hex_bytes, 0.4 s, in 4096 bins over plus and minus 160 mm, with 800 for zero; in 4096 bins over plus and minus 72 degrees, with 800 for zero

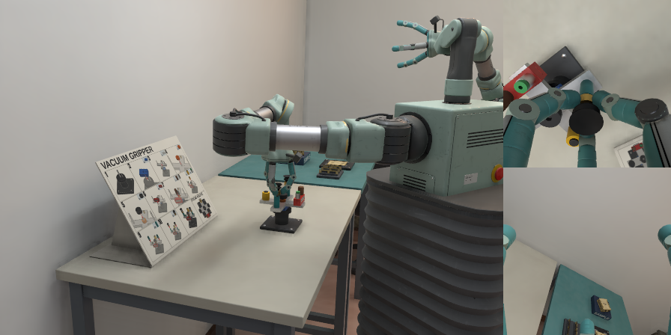R 500 -23 1655, -91 7 41, 40 -12 91, 142, tips 0 -82 147, 71 41 147, -71 41 147. L 80 401 1359, 0 100 0, -42 0 -91, 15, tips 0 14 146, 14 -8 146, -15 -8 146. Base. Camera 538, 0 24 97, 100 -1 0

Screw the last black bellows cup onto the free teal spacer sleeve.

8018007FB8008008000008008008008008008008008008007FC8028278007FF839FF18007F37F38008008008008027F3800800800
